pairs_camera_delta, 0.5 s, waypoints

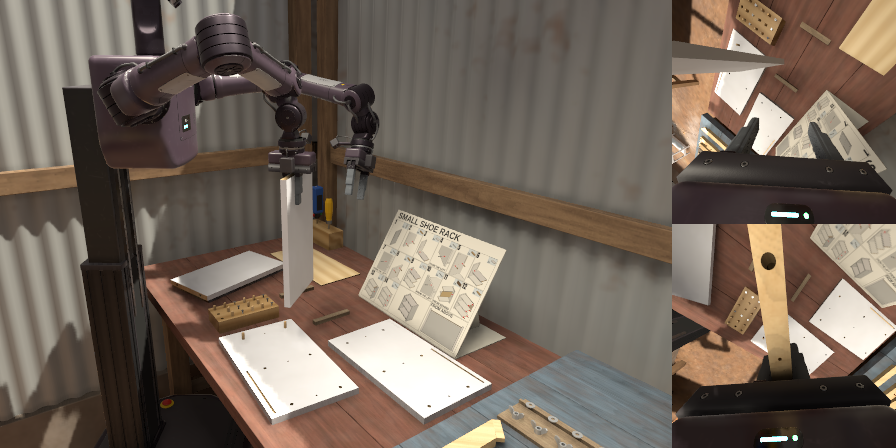R -109 -63 1273, 0 95 31, 96 9 -27, 16. L 55 -89 1451, -15 99 -6, 45 12 88, 70. Base. Camera 711, 1 -95 -31

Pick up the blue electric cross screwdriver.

R: position x=+0 y=-2 z=+0 rotation rx=+0.0 ry=-0.2 rz=+0.1 grip=-16 | L: position x=-23 y=-17 z=+95 rotation rx=-1.6 ry=+34.6 rz=-2.4 | base forward=+0 left=+0 turn_left=+0.0
